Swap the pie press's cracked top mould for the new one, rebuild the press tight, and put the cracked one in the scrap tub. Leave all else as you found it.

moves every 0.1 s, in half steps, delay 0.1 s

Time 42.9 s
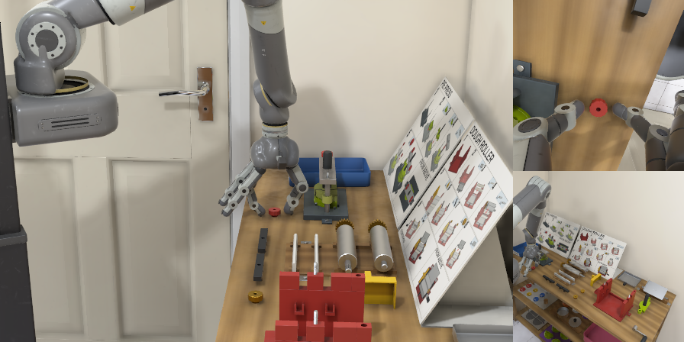C519 R511680723500600500401500489043t500466676i530618663m500532678r470621660e491528672

hold
Ri500503497r500502499
Ri500503497
hold
R500496500i500504496
R500492500
R500478500
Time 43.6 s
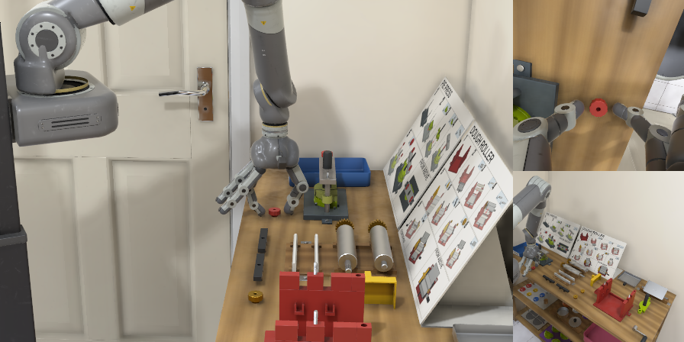C519 R512679723500600500401500489043t500466676i530622659m500532678r470625657e491527672

R500458500
R500432500
R498410499
R500396500
R500394500
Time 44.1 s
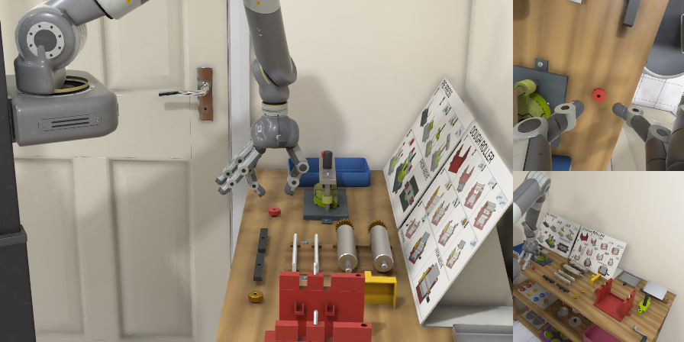C519 R511662723501600501401501489043t500466676i530622659m500532678r470625657e484513666

R503400503499514502500
R506410506499542502500
R513436513499568502500
R517470518499588502500
R519494519499598502500e496498530
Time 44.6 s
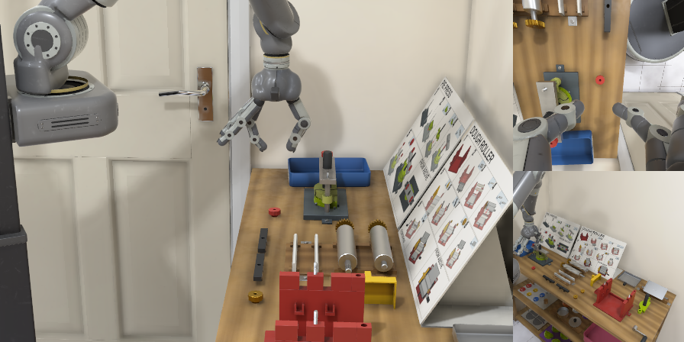C519 R513639725500600501404500527043t500466676i530622659m500532678r470625657e474502666

R520502517500600500500e498502531
R518502516500600500500
R517500518500600500500
R519500519500598500500
R519500519500598500500
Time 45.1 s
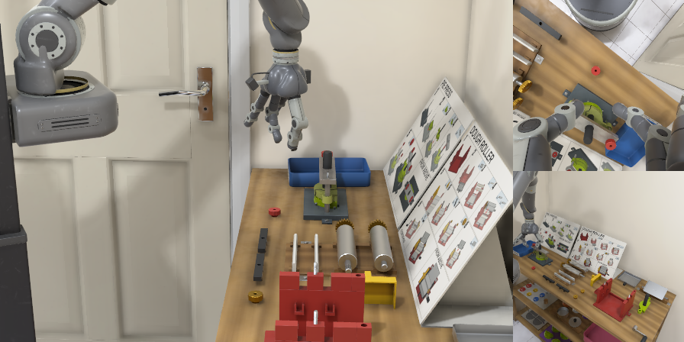C519 R519639730500600500468500595043t500466676i530622659m500532678r470625657e473502676

R518500516500598500500
R518502516500598500500
R517502518500600500500
R517500518500600500500
R517500518501598498500
